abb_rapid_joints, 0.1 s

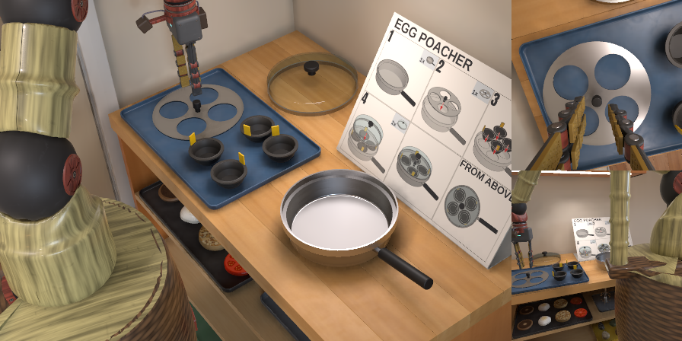R joints -57 42 21 76 0 41 57, 397 573 87, 0 0 -100, 0 -100 0, 32. Torso joints 367. Camera 64 -912 1125, 22 72 -65, 93 -36 -9
MoveAbsJ [-57.3,41.9,20.8,75.8,0.2,41.0,56.9], vmax, fine, tool0;
g_MoveTo 31.9;
Set_torso [367.1];

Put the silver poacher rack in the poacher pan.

MoveAbsJ [-57.1,43.4,21.3,75.1,0.3,39.7,56.8], vmax, fine, tool0;
